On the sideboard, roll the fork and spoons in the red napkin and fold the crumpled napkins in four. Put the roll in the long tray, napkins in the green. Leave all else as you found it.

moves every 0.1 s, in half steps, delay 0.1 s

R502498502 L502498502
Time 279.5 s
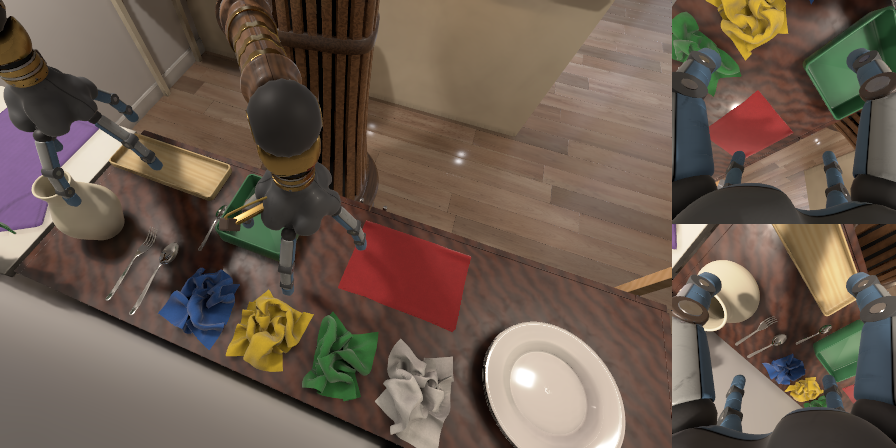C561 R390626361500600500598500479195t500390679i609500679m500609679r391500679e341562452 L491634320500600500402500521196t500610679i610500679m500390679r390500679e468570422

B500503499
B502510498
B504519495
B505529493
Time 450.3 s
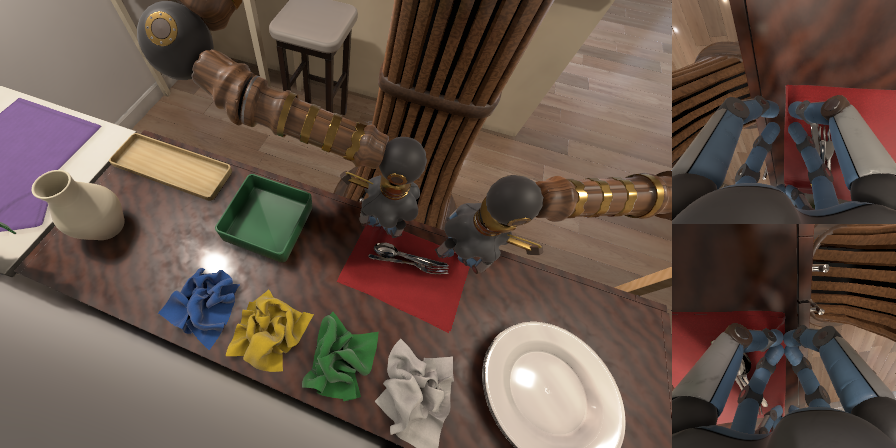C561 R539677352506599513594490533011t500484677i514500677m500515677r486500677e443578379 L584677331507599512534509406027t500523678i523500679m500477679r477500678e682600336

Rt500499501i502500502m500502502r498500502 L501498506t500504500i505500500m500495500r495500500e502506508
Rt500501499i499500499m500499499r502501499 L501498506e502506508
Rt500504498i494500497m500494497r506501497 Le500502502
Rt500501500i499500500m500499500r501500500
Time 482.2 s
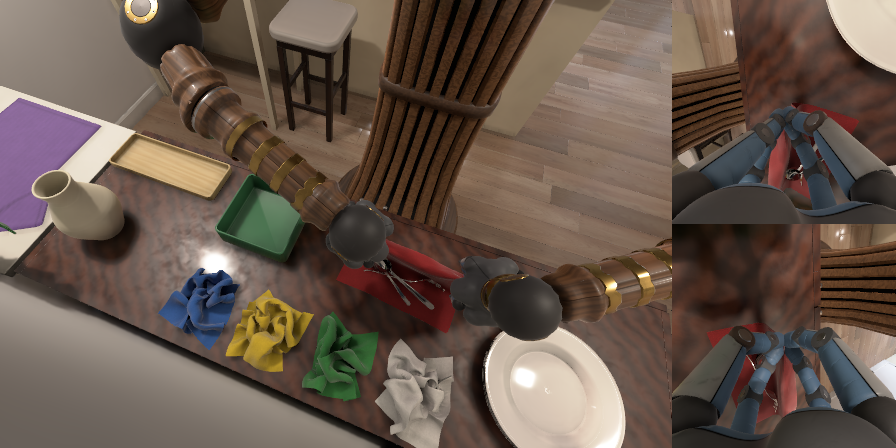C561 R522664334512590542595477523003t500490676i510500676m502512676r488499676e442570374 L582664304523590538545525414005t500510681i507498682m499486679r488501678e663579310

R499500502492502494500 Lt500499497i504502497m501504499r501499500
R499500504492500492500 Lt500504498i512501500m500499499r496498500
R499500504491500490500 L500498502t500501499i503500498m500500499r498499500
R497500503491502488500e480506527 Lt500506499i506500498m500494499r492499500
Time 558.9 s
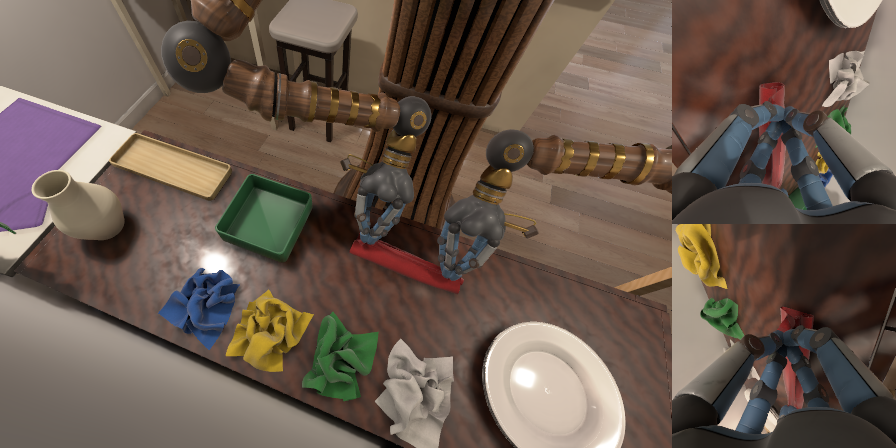C561 R528672338475576440590541516003t500490682i512498678m501513679r493502682e447587381 L575672316476577440544454423003t500510682i512501679m499487679r492499683e691595338

R500500510 L504500509
R501502512498500500500 L505502511498500500500
R503502514 L505504511
R503504514499500502500 L505504511498500500500
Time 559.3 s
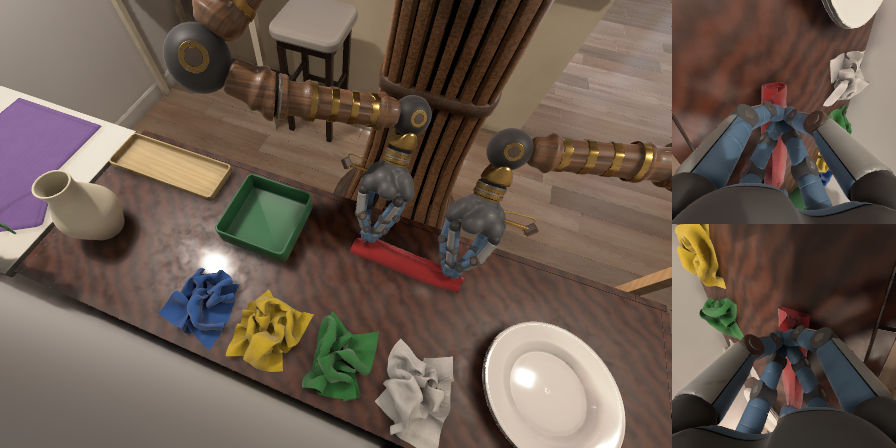C561 R529673339475576440590541516003t500490682i511498678m501513679r493502682e448587381 L575672317475576440544453423003t500510682i512501679m499487679r492499683e692595340

R503504514 L505504511
R503506514498500500500 L505506511498500500500
R501508512498500500500 L505506511
R501508512 L502504508
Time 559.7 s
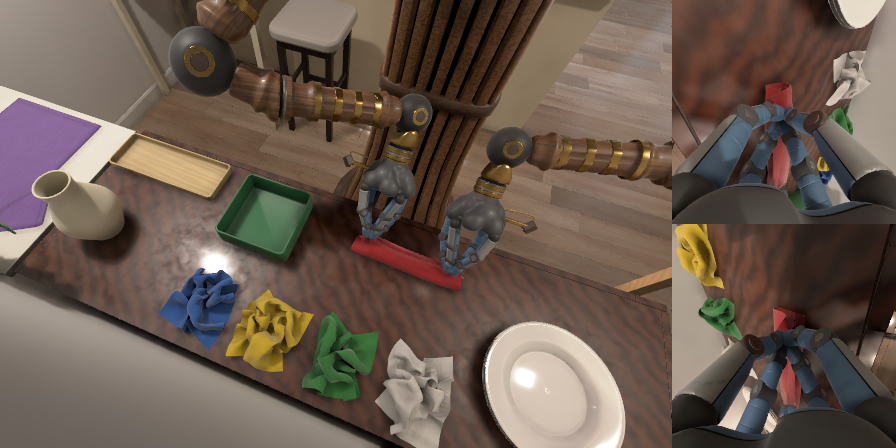C561 R530674342475575439589542515003t500490682i511498678m501513679r493502682e449589382 L576674319475575439544453424003t500510682i512501679m499487679r492499683e692596341

R500506510498502500500 L501502504
R499504506
hold
hold
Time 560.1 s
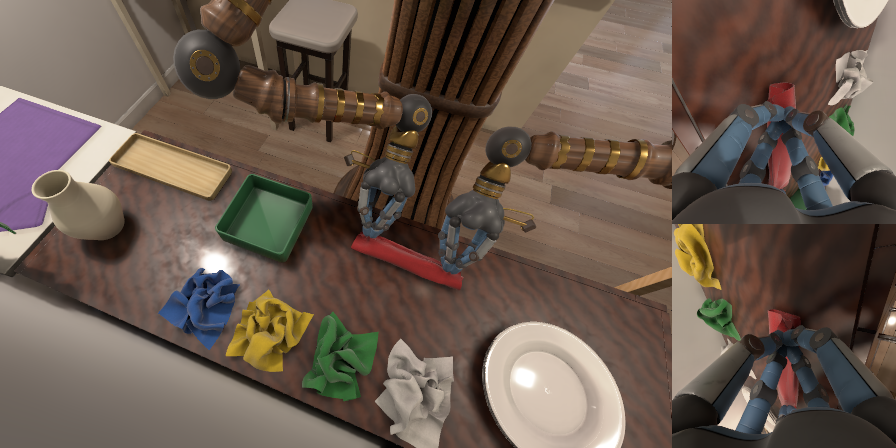C561 R530675343474574438589543514003t500490682i511498677m501513679r493502682e450591382 L577675320475575439544453424003t500510682i512501679m499487679r492499683e692596341

hold
hold
hold
hold
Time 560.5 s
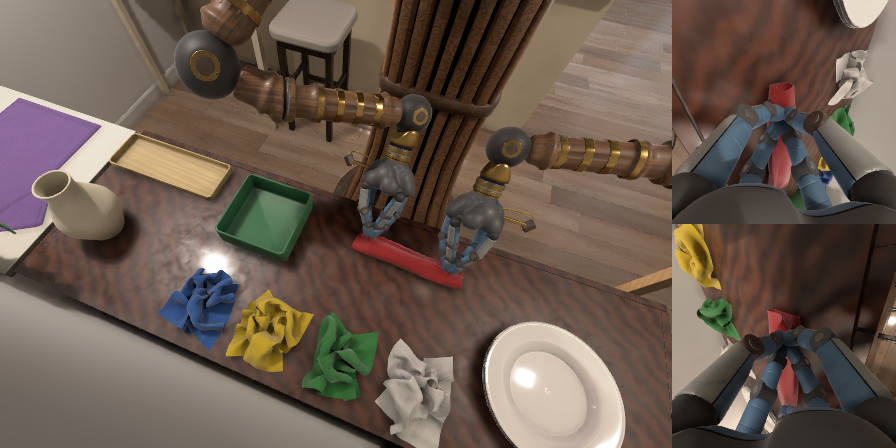C561 R530675343474574438589543514003t500490682i511498677m501513679r493502682e450591382 L577675320475575439544453424003t500510682i512501679m499487679r492499683e692596341

hold
hold
hold
hold
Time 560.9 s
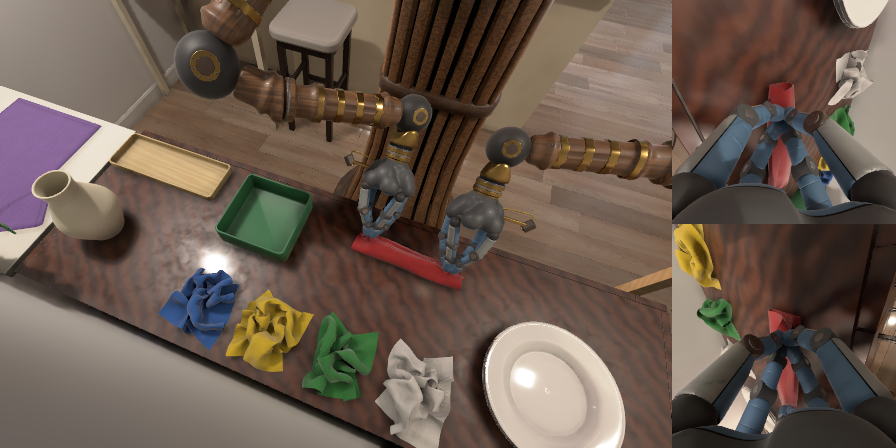C561 R530675343474574438589543514003t500490682i511498677m501513679r493502682e450591382 L577675320475575439544453424003t500510682i512501679m499487679r492499683e692596341

hold
hold
hold
hold
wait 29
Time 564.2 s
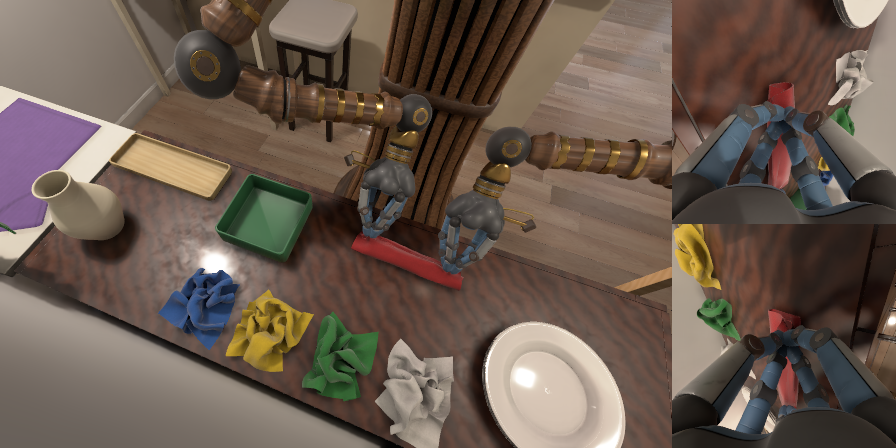C561 R530675343474574438589543514003t500490682i511498677m501513679r493502682e450591382 L577675320475575439544453424003t500510682i512501679m499487679r492499683e692596341

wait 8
R498496500 L500496500
R498492499 L500492498
R496492499 L499490496
R496492501 L499490496501500498500
R498494500 L500490498
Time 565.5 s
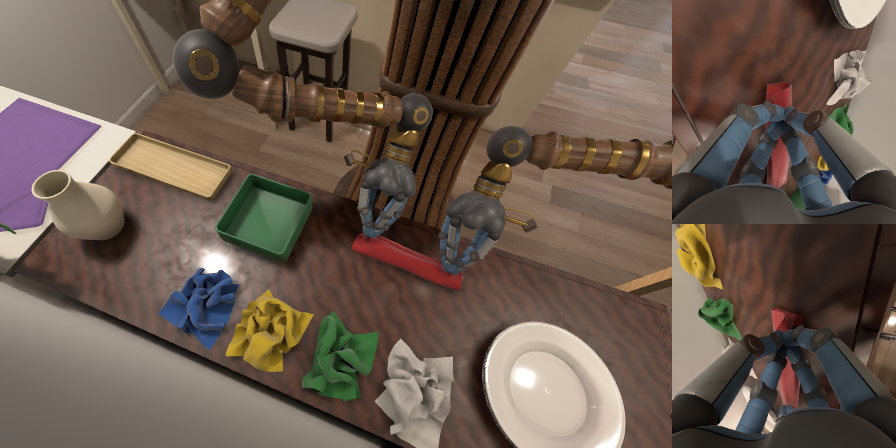C561 R530674343474574438589543514003t500490682i511498677m501513679r493502682e450590382 L576673319475575439544453424003t500510682i512501679m499487679r492499683e692595341

L498492499
Lt500482489m501520488
L500496502t500486492i485499492m501515491r519501490
Lt500494495i491499496m501509496r508501494
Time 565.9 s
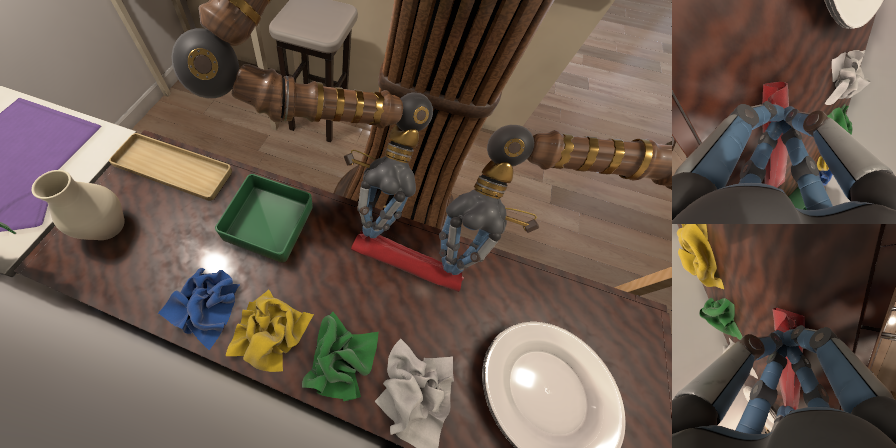C561 R530674343474574438589543514003t500490682i511499677m501513679r493502682e450590382 L576672319475576439544453423003t500510682i512501679m499487679r492499683e692595340

L501496504t500506499i501499499m501499499r494501497
Lt500499497i497498499m501504499r498502495
L501496504t500503498i503498500m502499499r491501497
L501496504t500500499i500499500m502502499r498500499
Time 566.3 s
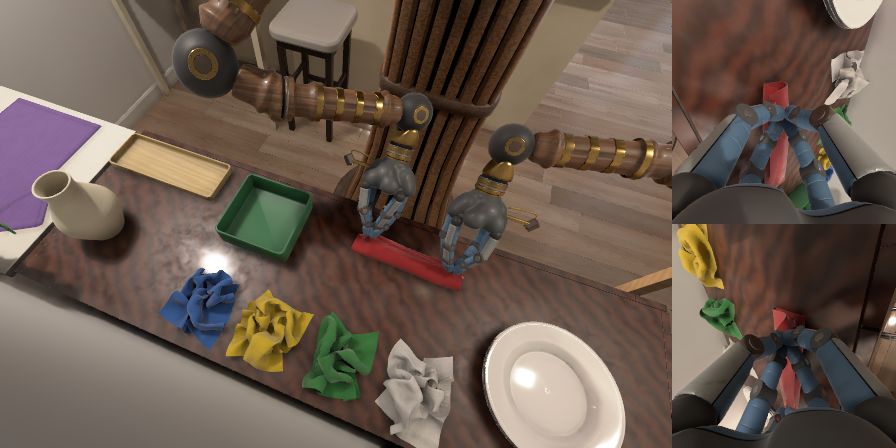C561 R530674343474574438589543514003t500490682i511498677m501513679r493502682e450590382 L576672319475576439544453423009t500513680i513501679m499485680r489500680e692595340

L501496506t500506500i507499500m502496498r494500500
Lt500502500i504499500m501499498r499500500
L499496504t500507500i508500500m501493499r493500500
L499496506t500502500i502500500m500497501r498500500
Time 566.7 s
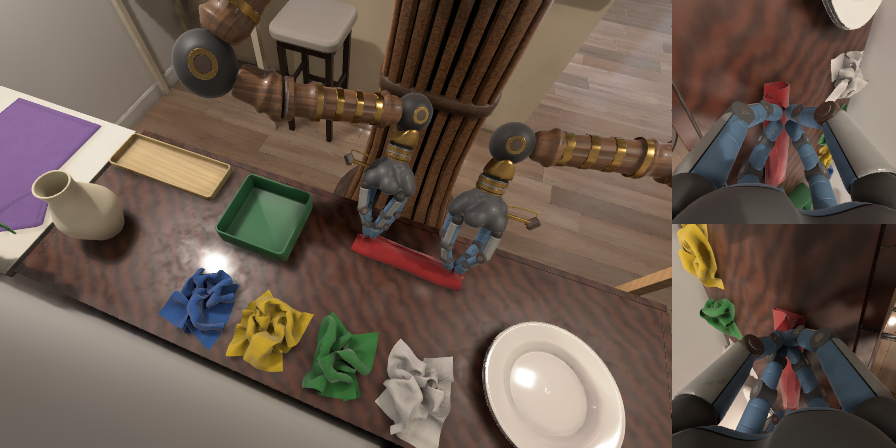C561 R530674343474574438589543514003t500490682i511498677m501513679r493502682e450590382 L577671320476576439544453424013t500517679i517499679m501484678r484500679e693595340

L500494508t500506500i505501500m499493501r493500500
L502494510t500502500i502500500m499497501r497500500
L505490513t500506500i506500500m500494500r493500500
L506488515t500502500i502500500m500498500r498500500
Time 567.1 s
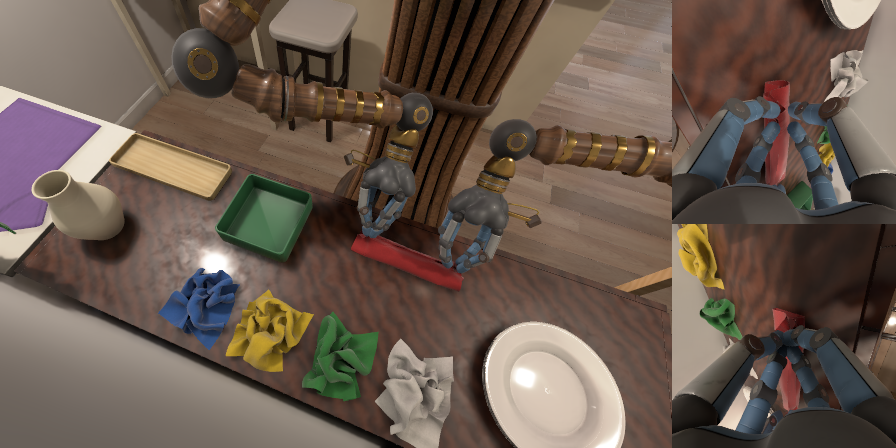C561 R530674343474574438589543514003t500490682i511498677m501513679r493502682e450590382 L577670321476576439544453424024t500522679i522500679m500478679r478500679e693594340

L504486516t500506500i506500500m500494500r494500500
L503486514502498500500t500502500i502500500m500498500r498500500
L502486510504498499500t500506500i507500500m500493500r493500500
L499484506507500496500t500502500i503500500m500498500r498500500
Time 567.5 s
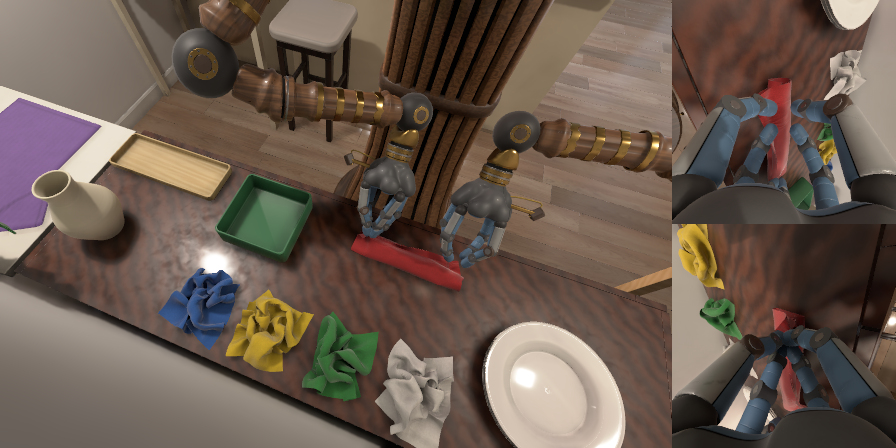C561 R530674343474574438589543514003t500490682i511498677m501513679r493502682e450590382 L578668324476576440544453423034t500527679i526500679m500473679r474500679e694594341

L497482503517500492500t500507500i507500500m500493500r493500500
L495482497524500490500t500502499i502500500m500498500r498500500
L494482493528500489500t500507499i507500500m500493500r493500500
L492480492528498489500t500502500i503500500m500497500r497500500
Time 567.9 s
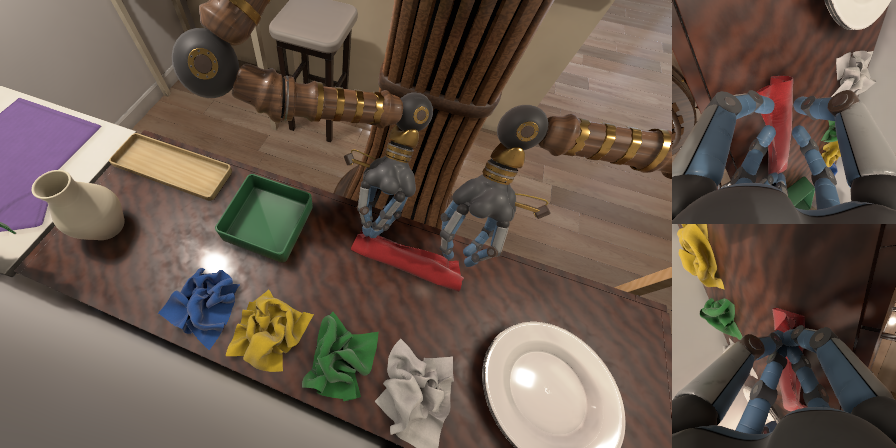C561 R530674343474574438589543514003t500490682i511498677m501513679r493502682e450590382 L578664324480584449542461418045t500532679i532500679m500468679r468500679e693592338

L489480490528498489500t500506500i507500500m500493500r493500500e476498477
L489480490528500489500t500503500i503500500m500497500r496500500e474498475
Re501492494 L491480490528500487500t500506500i506500500m500493500r493500500e473496471
L491482490528500489500t500503500i503500500m500497500r497500500e471494472
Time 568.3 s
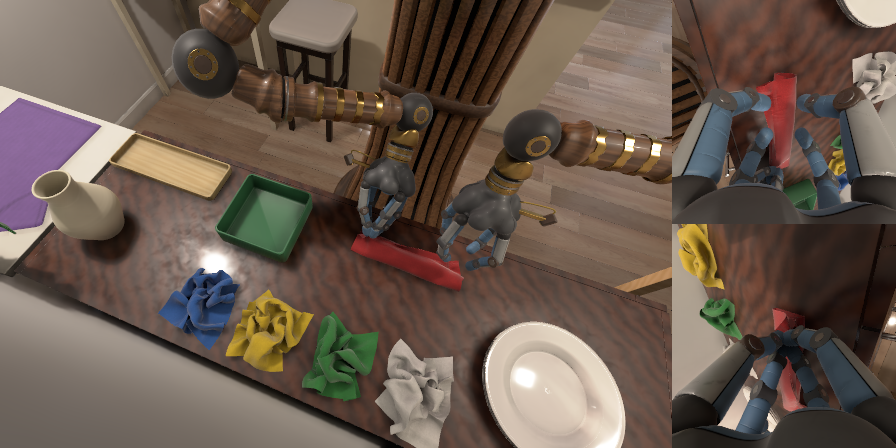C561 R530674343474574438589543514003t500490682i511498677m501513679r493502682e450590382 L577661322488594469540476412056t500538678i538500678m500462679r462500679e688590332

L492484492524498490500t500505500i506500500m500494500r495500500
L494486493521498491500i503500500m500497500r497500500
L495490497515500494500t500503500i504500500m500497500r497500500
L498494500507500496500m500498500r498500500
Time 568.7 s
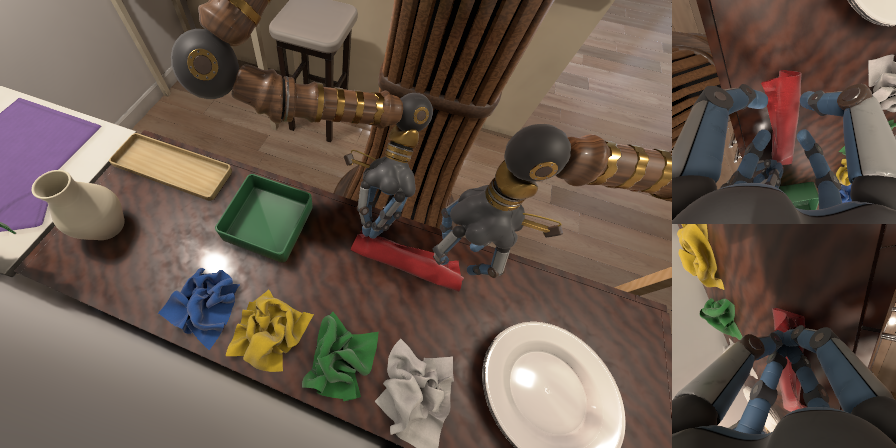C561 R530674343474574438589543514003t500490682i511498677m501513679r493502682e450590381 L575658321495599486540489409065t500542678i542500678m500458679r458500679e682589327

L499496502
L499498502500500500500
hold
hold
R499498504t500517490i486502492m499484490r522498488 L504498499500500500500
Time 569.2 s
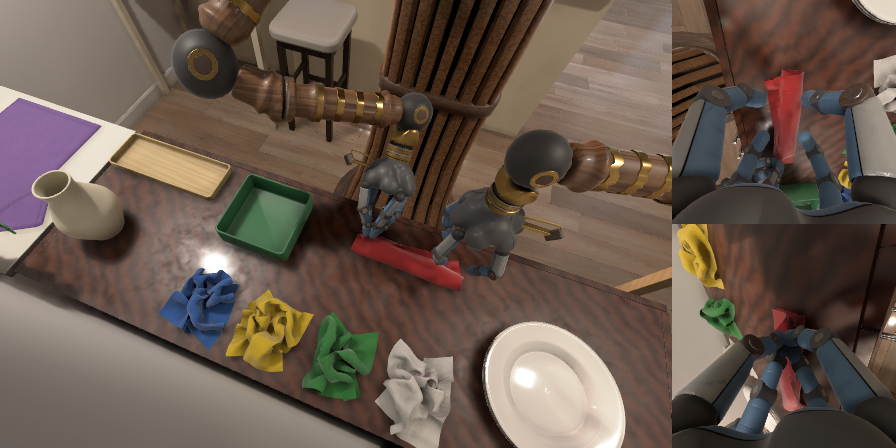C561 R530674343474574438589543514003t500490682i511498677m501513679r493502682e450590381 L575657320497600492540494408070t500544679i545500679m500455679r455500679e681589325

Rt500510494i491502496m499489495r513498493 L507498496t500499500i498500500m500501500r501500500
R501498504t500495499i500501500m499499499r497498496 L511496493502500500500t500497499i496500499m500505499r505500499
R501496506t500500497i498501501m499497500r497498497 L517496492t500499500i499500500m500502500r502500500
Rt500496498i504502501m499502500r493499497 L522496489502500500500t500499499i498500499m500503499r503500499
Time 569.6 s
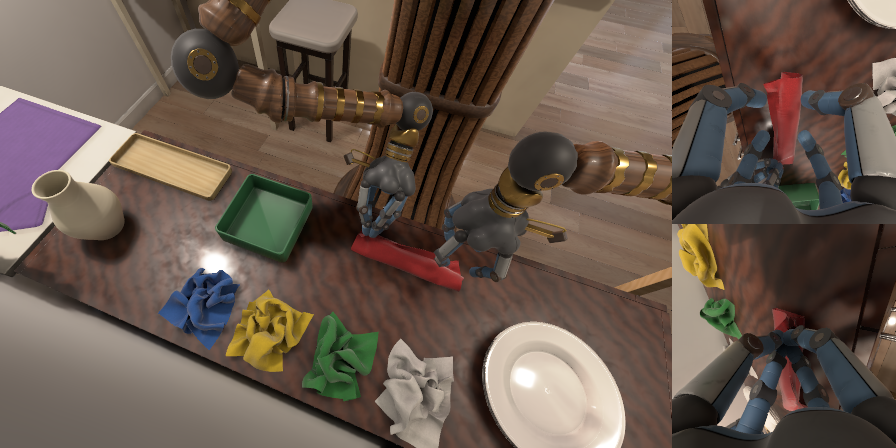C561 R530673343474574438589543514006t500488682i512498678m501513679r492501683e450590381 L577656319497600492540494408068t500543678i544500678m500456679r457500679e683588326

R501498504t500501498i501502501m499499499r497500498 L526496488t500495499i493500498m500507498r507500498
R501498504t500496499i507502500m500504499r493500499 L527494485501500498500t500501500i501500500m500500501r500500501
R499496506t500499499i502501500m500501499r497500499 L525494486503500497500t500498500i497500499m500504499r504500499
R499496506t500494500i507500500m500506500r492500500 L525494486t500501501i502500501m500499501r499500501
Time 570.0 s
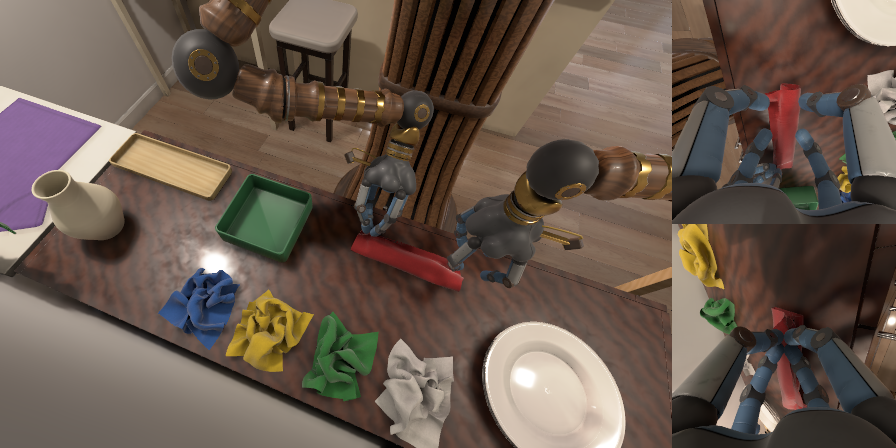C561 R530673344474574438589543514009t500485679i515500679m500515679r487500679e450590381 L582656316498600494540495408059t500540677i539500677m500461678r462500677e688585327

Rt500498500i502499500m500502500r497500500 L525494486502500500500t500500501i500500501m500501500r501500500
R501496506t500493500i506499500m500507500r493500500 L525494486504500499500t500497499i495500499m500506498r506500498
R502494510t500498500i502500500m500503500r498500500 L525496486t500497501i498500501m500502501r501500501
R503492514t500494500i507500500m500507500r493500500 L525496486501500498500t500499501i501500501m500498501r498500501
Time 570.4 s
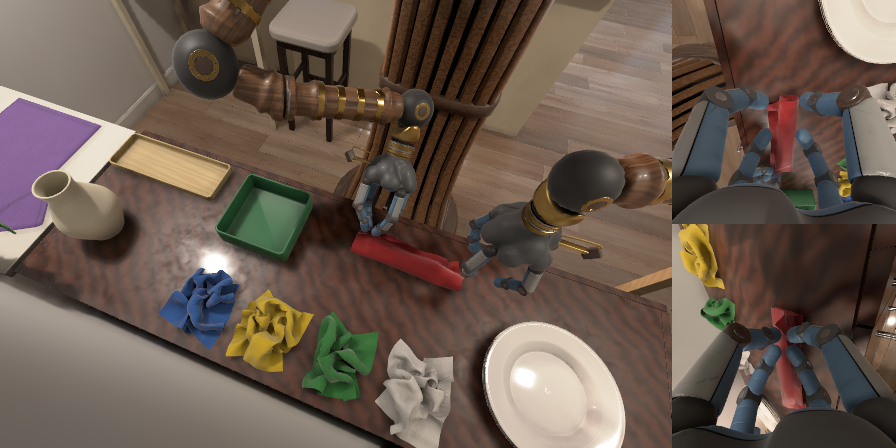C561 R531672345474574438589543514019t500480679i519500679m500519678r481500679e450590381 L588655312498600497539497408059t500540678i540500678m500462678r463500678e692582329

R506488515t500498500i503500500m500503500r497500500 L526494488501500498500t500498500i498500500m500502500r502500500
R506488515t500494500i507500500m500507500r493500500 L525494486502500500500t500498500i499500501m500501501r501500501
R506488515t500498500i503500500m500503500r497500500 L525494486504500499500i499500500m500501500r501500500
R505488511500498500500t500494500i506500500m500507500r493500500 L522494489t500495499i494500498m500506498r506500498
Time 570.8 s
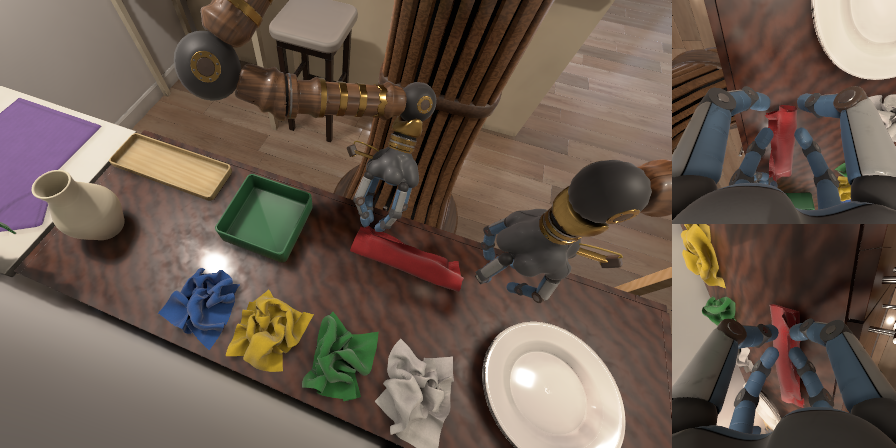C561 R532670347474574438589543514030t500475679i525500679m500525678r475500678e451591381 L594654309499600498539499408054t500537678i538500678m500464678r464500678e697579330

R506486507504498499500t500497500i503500500m500503500r497500500 L519496492t500499500i499500500m500501500r501500500
R507486504510498498500t500494500i506500500m500506500r494500500 L513496493t500496498i494500498m500506498r506500498
R506486501514496497500t500497500i503500500m500503500r497500500 L507498496501500498500t500501500i501500501m500498501r498500501
R507484496514496497500t500494500i506500500m500506500r494500500 Lt500498499i498500499m500503499r502500499
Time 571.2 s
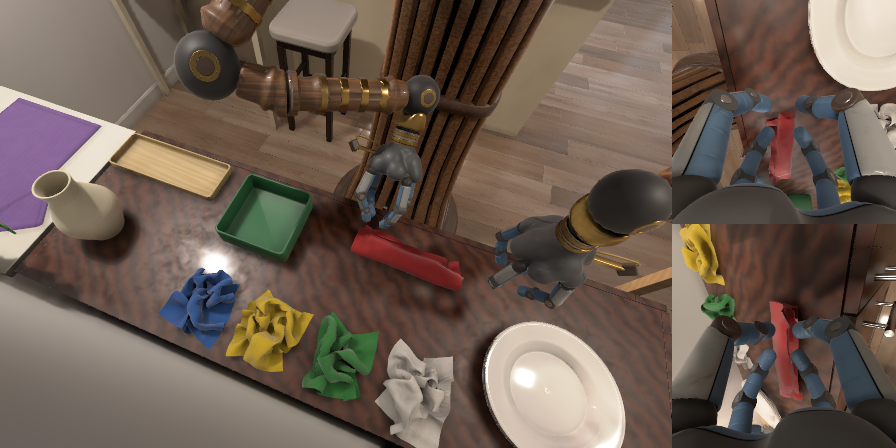C561 R534668349476577441589542517041t500470679i530500679m500530678r470500678e450590381 L599653306499600500539500408048t500534678i535500678m500467678r467500678e700577332

R507484494516496496500t500497500i503500500m500503500r497500500 L499498502t500495498i493500497m500507497r507500497
R508484492516496496500t500494500i506500500m500506500r494500500 Lt500491496i487500494m500513494r513500494
R508482492515496494500t500497500i503500500m500503500r497500500 Li489500496r511500496
R508484492515494494500t500494500i506500500m500506500r494500500 Lt500506503i508500504m500491504r491500504
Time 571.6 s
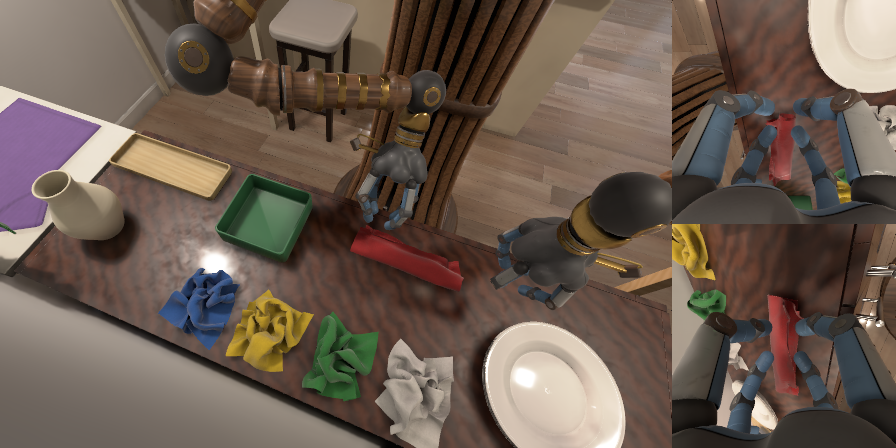C561 R535665348479583448590537524051t500465679i535500679m500535678r465500678e448587380 L599653306500600500539500408039t500531676i530500676m500472676r472500676e699576331

R508484492516494496500t500498500i503500500m500503500r497500500
R508486492516496496500t500495500i506500500m500506500r494500500
R508488490516496496500t500497500i503500500m500503500r497500500 Lm500495502
R509490486517498494500t500494500i506500500m500506500r494500500
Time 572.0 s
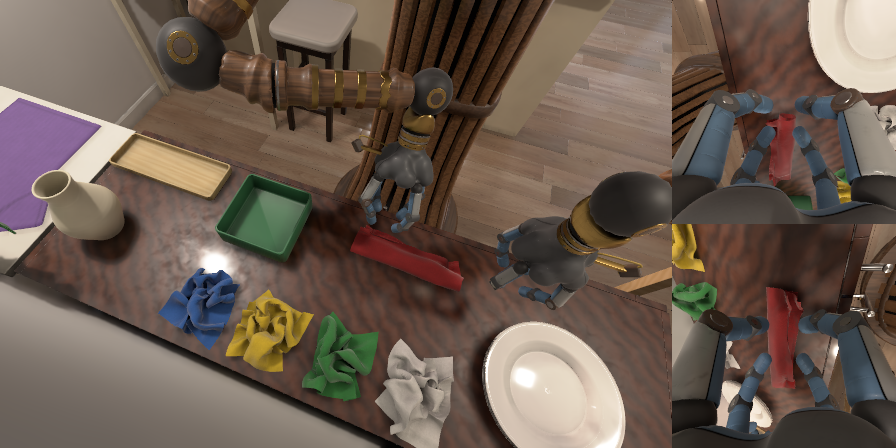C561 R538661345484590460590530532062t500459679i541500679m500541678r459500678e447583379 L599653306500600500539500408048t500534678i534500678m500467678r467500678e699576331

R512490481521500491500t500497500i503500500m500503500r497500500
R511492479522500491500t500495500i506500500m500506500r494500500
R511496477522500491500t500498500i503500500m500503500r497500500
R509498475521502491500t500495500i506500500m500506500r494500500
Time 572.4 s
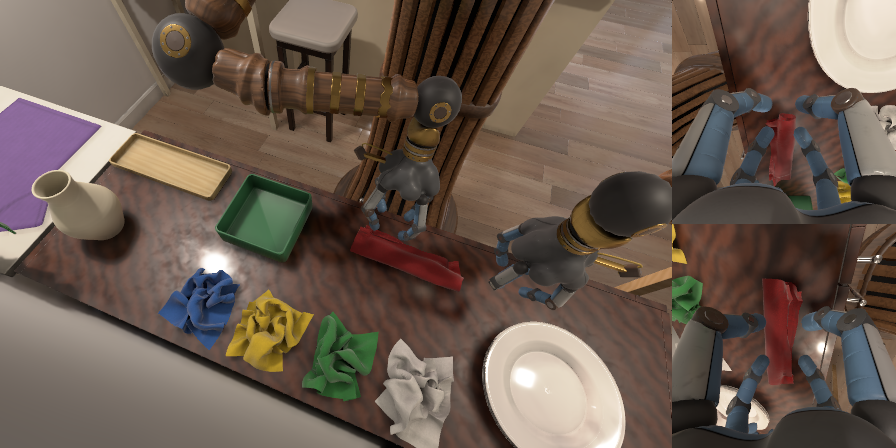C561 R541660342489596474591520537073t500453679i546500679m500546678r454500678e447582377 L599653306500600500539500408050t500535678i535500679m500465679r465500678e699576331

R511498475521502491500t500497500i503500500m500503500r497500500
R511498477522502491500t500494500i506500500m500506500r494500500
R513498476522502489500t500497500i503500500m500503500r497500500
R513498474522500489500t500494500i506500500m500506500r494500500
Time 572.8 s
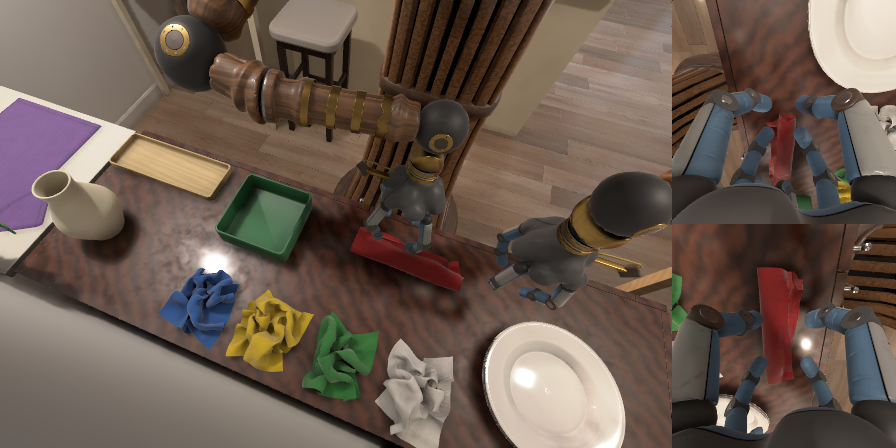C561 R544660336495600491592508538084t500448679i551500679m500551678r449500679e448581375 L599653306500600500539500408050t500535678i535500679m500465679r465500678e699576331

R511498475522500491500t500498500i503500500m500503500r497500500
R510498479519502492500t500495500i505500500m500505500r495500500
R509498486515502492500t500498500i503500500m500503500r497500500
R504498491509500496500t500497500i503500500m500503500r497500500
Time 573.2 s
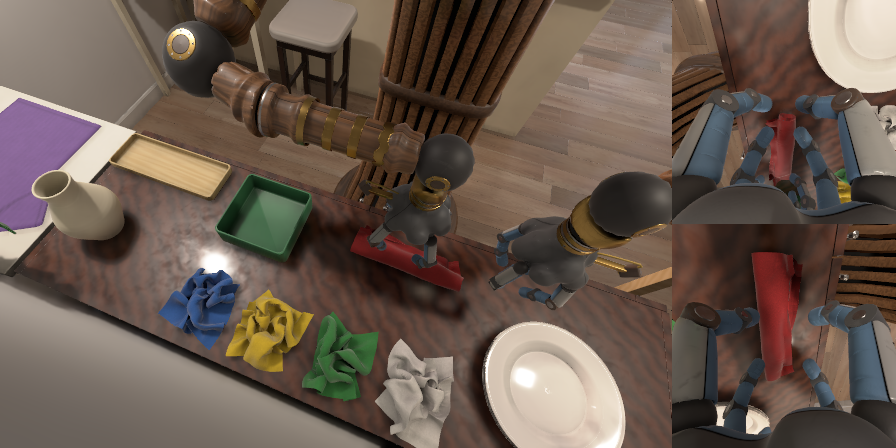C561 R546660331502600507593496538093t500444679i556500679m500556678r444500679e452582373 L599653306500600500539500408050t500535678i535500679m500465679r465500678e699576331

R501498496505500497500i502500500
R500498498
hold
hold
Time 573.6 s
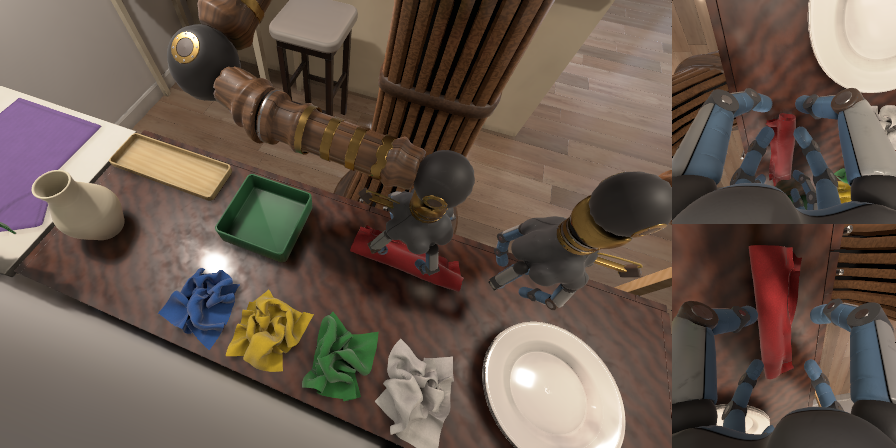C561 R548659329506599514592490537099t500441679i559500679m500559678r441500679e454582372 L599653306500600500539500408050t500535678i535500679m500465679r465500678e699576331

R500504502
R504510499
R509520494496500501500
R512530489494502501500t500501500i499500500r501500500
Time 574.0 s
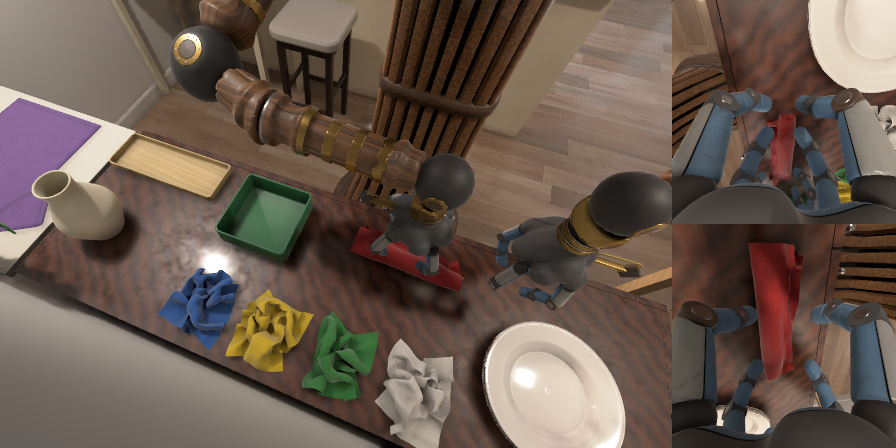C561 R548661329505599513592490537099t500441679i559500679m500559678r441500679e454583371 L599653306500600500539500408050t500535678i535500679m500465679r465500678e699576331

R514538489494502501500m500499500e522510491
R514542489494502501500e522510491
R510534491
R504524499498500500500
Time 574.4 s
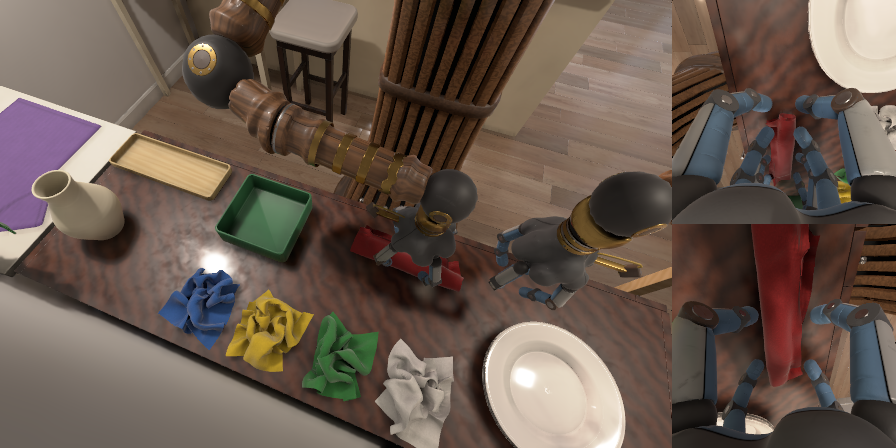C561 R552670325504599510593492536098t500441679i559500679m500559678r441500679e459585370 L599653306500600500539500408050t500535678i535500679m500465679r465500678e699576331

R500518502
R499520502
R499520502
R499518502
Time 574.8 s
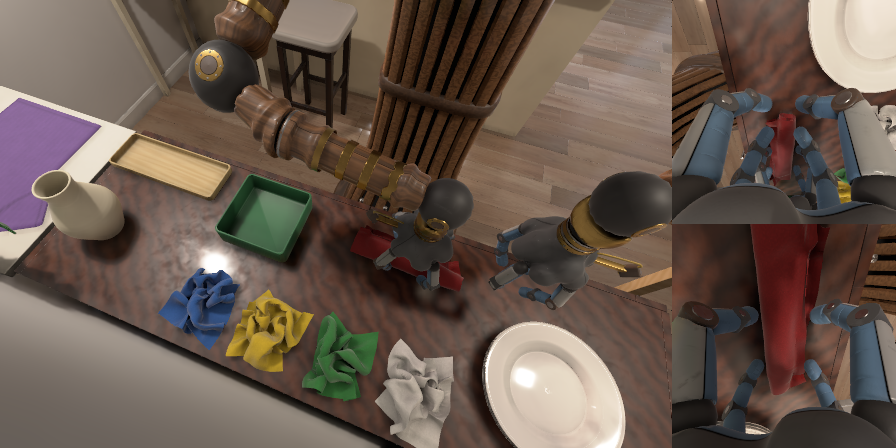C561 R552675325504599510593493536098t500441679i559500679m500559678r441500679e460587370 L599653306500600500539500408050t500535678i535500679m500465679r465500678e699576331

R500516502
R500514502
R499510502
R499506502
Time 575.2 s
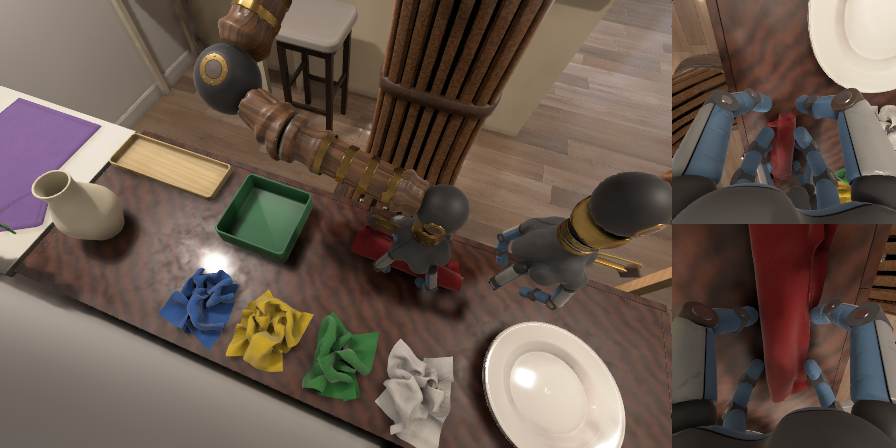C561 R552679325504599509593493536098t500441679i559500679m500559678r441500679e461589371 L599653306500600500539500408050t500535678i535500679m500465679r465500678e699576331

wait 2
Rt500503500i497500500m500498500r502500500
Ri496500500m500497500r504500500
Rt500508498i489500498m500490498r511500498
Rt500502500i498500500m500498500r502500500
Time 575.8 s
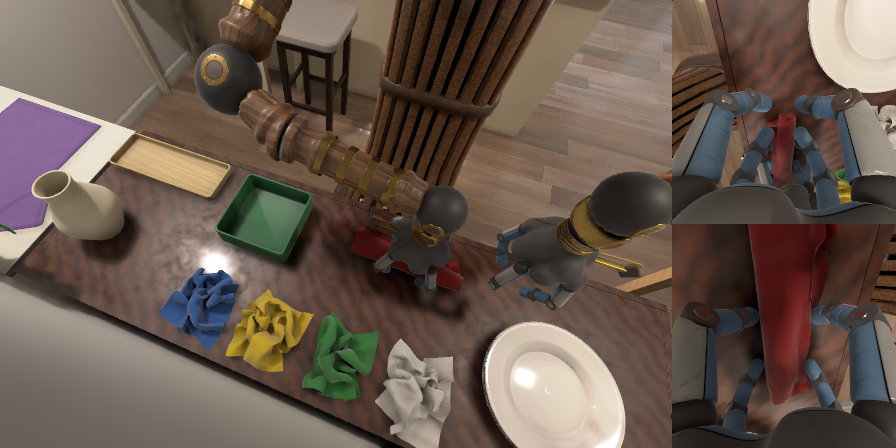C561 R552679325504599509593493536094t500444679i557500679m500557678r443500679e461589371 L599653306500600500539500408050t500535678i535500679m500465679r465500678e699576331

Rt500501501i499500501m500500501r501500501
Rt500501500i497500500m500498500r502500500
Rt500508498i488500497m500489498r511500498
Rt500510497i485500496m500485497r515500496
